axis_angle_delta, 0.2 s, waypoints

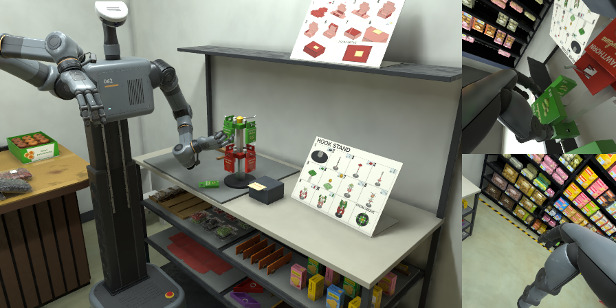R 524 -304 520, 0 0 -100, 100 0 0, 96, tips 17 -13 122, 29 106 123, 6 107 125, -18 107 121. L 343 370 279, -3 93 38, -99 2 -14, 33, tips 17 -12 123, 26 -78 125, 6 -45 64, -14 -43 57. Base. Camera 1615 -706 806, -71 61 -35, 66 75 -1

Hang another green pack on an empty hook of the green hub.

right position: 0.0 0.0 0.0
left position: 0.0 0.0 -0.3; rotation: -0.81 0.45 -0.38 0.1; gripper: 1.8; thumb: 0.2 -1.1 -0.1; index: -0.1 1.0 -0.2; middle: 0.0 0.0 0.0; ring: 0.0 0.0 0.0
base: 0.0 0.0 0.0
